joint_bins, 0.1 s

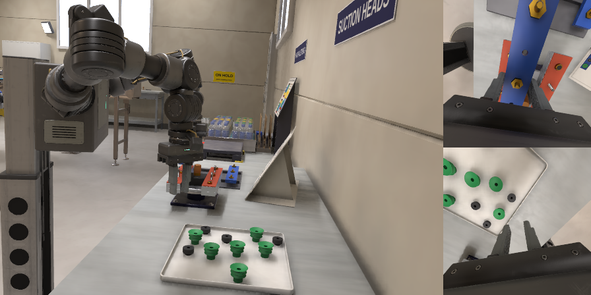R joints 137 66 -137 125 -78 13 20, 389 -450 167, 0 0 -100, -84 -55 0, 27. L joints 112 8 -108 108 -69 16 86, 463 54 159, 0 0 -100, 97 -24 0, 48. Torso joints 699. Base. Camera 328 -1397 450, 17 97 -18, 98 -16 7

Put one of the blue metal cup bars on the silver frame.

129 128 128 128 128 129 128 63 127 119 130 127 128 128 136 88 127 128 128 128
